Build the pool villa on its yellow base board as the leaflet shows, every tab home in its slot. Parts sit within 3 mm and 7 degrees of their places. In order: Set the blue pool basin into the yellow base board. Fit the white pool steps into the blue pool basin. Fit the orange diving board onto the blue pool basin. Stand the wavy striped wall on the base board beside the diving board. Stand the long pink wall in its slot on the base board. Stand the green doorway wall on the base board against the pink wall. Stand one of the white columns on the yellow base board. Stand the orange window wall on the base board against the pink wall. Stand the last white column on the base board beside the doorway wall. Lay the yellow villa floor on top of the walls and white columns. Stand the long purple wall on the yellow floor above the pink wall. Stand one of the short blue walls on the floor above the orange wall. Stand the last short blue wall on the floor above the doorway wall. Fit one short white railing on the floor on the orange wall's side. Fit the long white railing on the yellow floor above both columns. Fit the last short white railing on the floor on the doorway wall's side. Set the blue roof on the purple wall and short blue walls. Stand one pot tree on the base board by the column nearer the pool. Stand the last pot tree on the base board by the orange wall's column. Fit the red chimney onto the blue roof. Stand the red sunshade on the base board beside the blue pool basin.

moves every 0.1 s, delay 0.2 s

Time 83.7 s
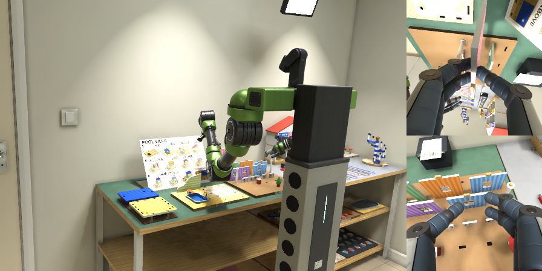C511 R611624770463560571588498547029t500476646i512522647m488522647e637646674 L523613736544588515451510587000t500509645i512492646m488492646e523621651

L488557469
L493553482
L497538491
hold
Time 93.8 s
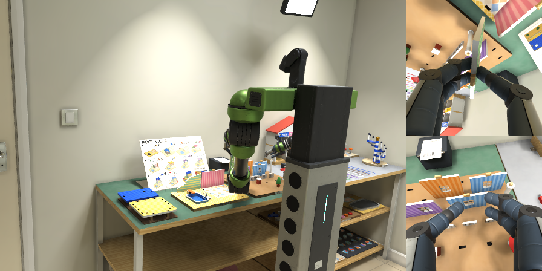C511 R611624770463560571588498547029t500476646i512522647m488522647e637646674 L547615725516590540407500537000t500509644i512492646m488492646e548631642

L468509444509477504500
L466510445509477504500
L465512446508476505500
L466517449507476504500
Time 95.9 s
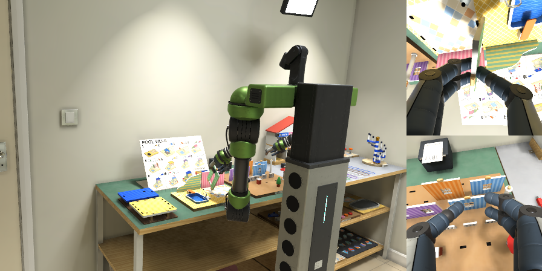C511 R611620771463560571588498547029t500476646i512522647m488522647e637643674 L522628687477580555404492472000t500509644i512492646m488492646e543646600

R499464499e500469504 L499465499e500469504
R499467499e500469502 L499467499e500470502
R500469499e500470500 L500469499e500470500
R500469498e500470500 L500469498e500470500
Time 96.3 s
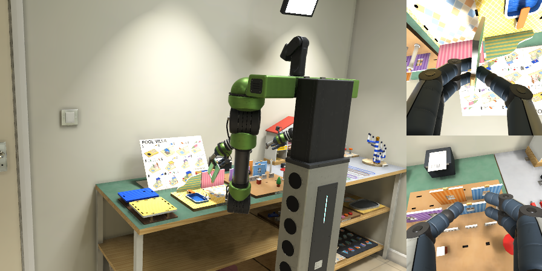C511 R611609770463560571588498547029t500476646i512522647m488522647e637634675 L522618687477580555404492472000t500509644i512492646m488492646e543637601

R500469498e500470500 L500469498e500470501
R500470498e500470500 L500470498e500470500
R500469499e500470500 L500469499e500470500
R500468499e500469501 L500469499e500469501
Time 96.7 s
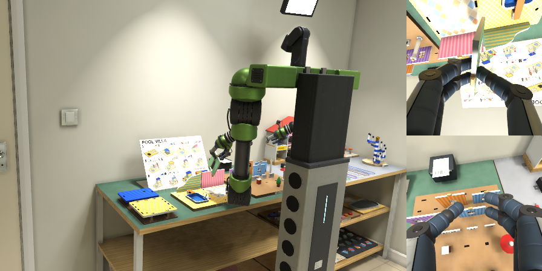C511 R611600770463560571588498547029t500476646i512522647m488522647e637624675 L522609687477580555404492472000t500509644i512492646m488492646e543628601

R500469499e500470500 L500469499t500480489i500520489m500519490e500470500
R500469498e500470500 L500469499e500470500
R500469498e500470500 L500469498e500470500
R500468498e500470500 L500469498e500470500
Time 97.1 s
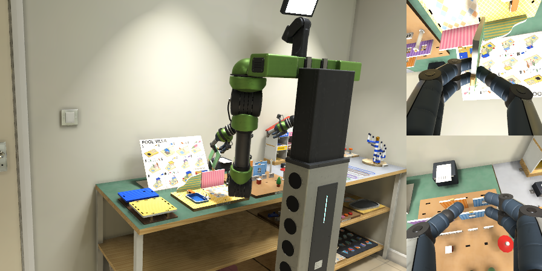C511 R611591771463560571588498547029t500476646i512522647m488522647e637615675 L522600687477580555404492472000t500509644i512493646m488492646e543619602

R499469498e500470500 L499469498e500470500
R499469499e500470500 L499470498e500470499
R499469499e500470500 L499470499e500470500
R500470499e500470500 L500470499e500470499
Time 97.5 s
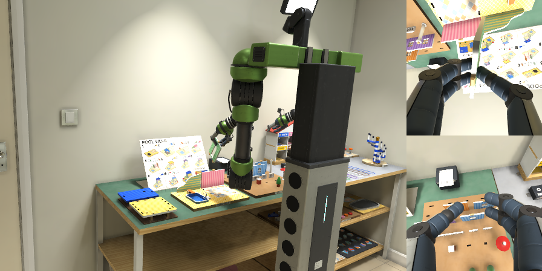C511 R611582770463560571588498547029t500476646i512522647m488522647e637606675 L522590687477580555404492472000t500509644i512493646m488492646e543610602

R500470498e500470500 L500470499e500470500
R500470498e500470500 L500470498e500470500
R500470498e500471499 L500471498e500471499
R500473498e500471498 L500474498e500471497
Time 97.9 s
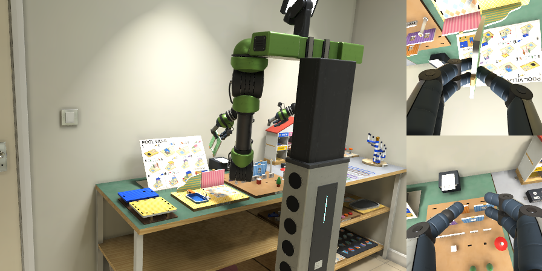C511 R611573771463560571588498547029t500476646i512522647m488522647e637597675 L522581687477580555404492472000t500509644i512493646m488492646e543600601

R500478498e499474496 L500478498e499474495
R500484498e499481496 L500485498e500481495
hold
hold
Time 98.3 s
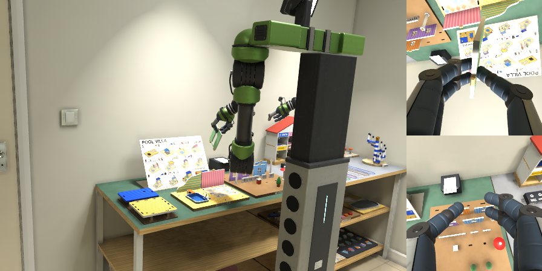C511 R611565770463560571588498547029t500476646i512522647m488522647e637588675 L522574687477580555404492472000t500509644i512493646m488492646e543592601

hold
hold
L497512502498498499500
L495527505496497496500
L492544508494495494500
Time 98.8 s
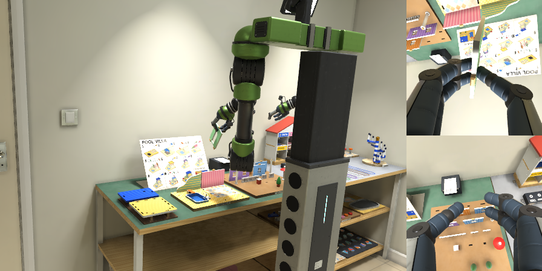C511 R611564770463560571588498547029t500476646i512522647m488522647e637586674 L522573687477580555404492472000t500509644i512493646m488492646e543589600

L490555511493494492500
L489561512492494491500
L488564512492493490500
L488565512492493489500
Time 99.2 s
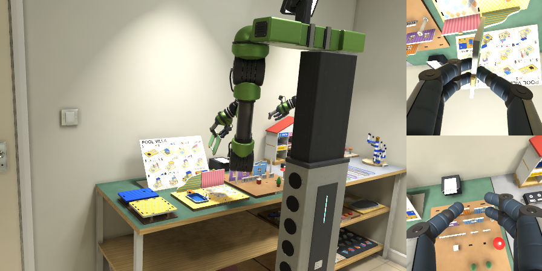C511 R611564770463560571588498547029t500476646i512522647m488522647e637586674 L520583690479584550405495468000t500509644i512493646m488492646e542589599

L488566512492492489500
L488566513492492488500
L488566512493492488500
L488565512493492488500
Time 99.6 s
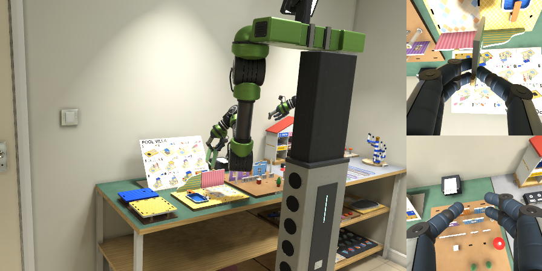C511 R611564770463560571588498547029t500476646i512522647m488522647e637586674 L517603694484590540408501461000t500509644i512493646m488492646e541589600

L488563511494492489500
L490556510495493490500
L492548507497495492500
L496532504498497495500
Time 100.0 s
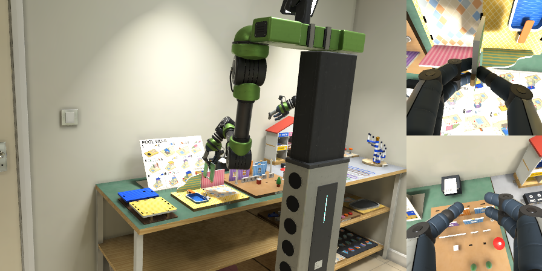C511 R611564770463560571588498547029t500476646i512522647m488522647e637586674 L514624698493595531412509453000t500509644i512493646m488492646e539588604

L498518500
hold
hold
hold
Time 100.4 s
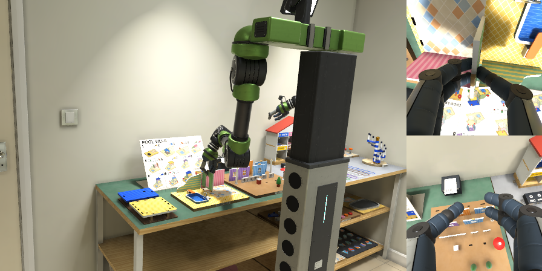C511 R611564771463560571588498547029t500476646i512522647m488522647e637586674 L512636700498596528415513449000t500509644i512493646m488492646e538587608

hold
L499500499
L499501500
L499502501
L499503501
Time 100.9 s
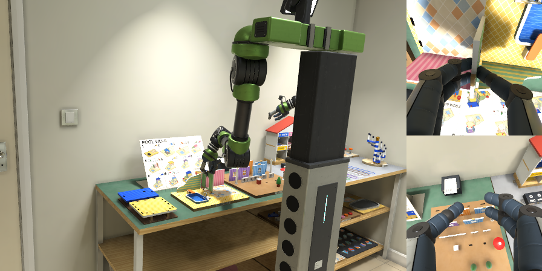C511 R611564770463560571588498547029t500476646i512522647m488522647e637586674 L512637700498596528415513449000t500509644i512493646m488492646e538587608

hold
hold
L500501499
L500503499
